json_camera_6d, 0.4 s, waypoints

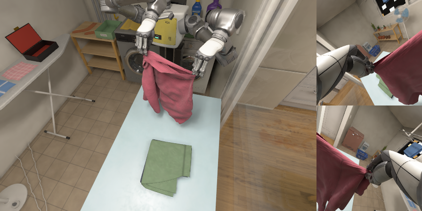R -62 -275 781, -9 76 64, -49 52 -70, 0, tips 19 49 131, 26 64 135, 7 63 135, -11 57 131. L 170 -144 670, -14 74 66, 66 -43 62, 0, tips 18 -48 134, 27 -57 137, 7 -51 133, -11 -51 131. Base. Camera 986, -4 -61 -80
{"right": {"position": [-0.062, -0.275, 0.781], "rotation": [0.869, 0.374, -0.324, -0.487, 0.524, -0.699], "gripper": 0.000, "thumb": [0.019, 0.049, 0.131], "index": [0.026, 0.064, 0.135], "middle": [0.007, 0.063, 0.135], "ring": [-0.011, 0.057, 0.131]}, "left": {"position": [0.170, -0.144, 0.670], "rotation": [-0.742, -0.519, 0.425, 0.656, -0.431, 0.620], "gripper": 0.000, "thumb": [0.018, -0.048, 0.134], "index": [0.027, -0.057, 0.137], "middle": [0.007, -0.051, 0.133], "ring": [-0.011, -0.051, 0.131]}, "base": [0.000, 0.000, 0.000]}

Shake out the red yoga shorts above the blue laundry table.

{"right": {"position": [-0.063, -0.275, 0.782], "rotation": [0.867, 0.378, -0.325, -0.490, 0.523, -0.697], "gripper": 0.000, "thumb": [0.022, 0.074, 0.117], "index": [0.022, 0.043, 0.126], "middle": [0.006, 0.052, 0.130], "ring": [-0.011, 0.057, 0.131]}, "left": {"position": [0.174, -0.142, 0.670], "rotation": [-0.743, -0.515, 0.427, 0.655, -0.432, 0.620], "gripper": 0.000, "thumb": [0.022, -0.081, 0.116], "index": [0.019, -0.031, 0.125], "middle": [0.006, -0.046, 0.130], "ring": [-0.011, -0.052, 0.131]}, "base": [0.003, -0.015, 0.029]}
